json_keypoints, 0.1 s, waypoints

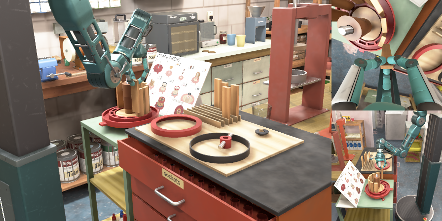R 459 116 139, -4 -2 -100, -34 -94 3, 10, tips 0 -10 149, 9 5 150, -16 9 153. Base. Camera -541 -871 481, 73 61 -32, 63 -77 -4
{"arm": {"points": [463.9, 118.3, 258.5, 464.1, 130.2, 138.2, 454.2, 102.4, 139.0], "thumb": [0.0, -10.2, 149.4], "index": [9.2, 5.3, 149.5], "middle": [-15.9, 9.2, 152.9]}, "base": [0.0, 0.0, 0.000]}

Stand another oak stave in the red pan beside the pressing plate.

{"arm": {"points": [441.1, 186.1, 239.5, 437.7, 193.8, 119.3, 432.7, 174.5, 119.9], "thumb": [0.0, -4.1, 145.9], "index": [-0.2, -0.3, 143.8], "middle": [2.0, -1.3, 142.8]}}
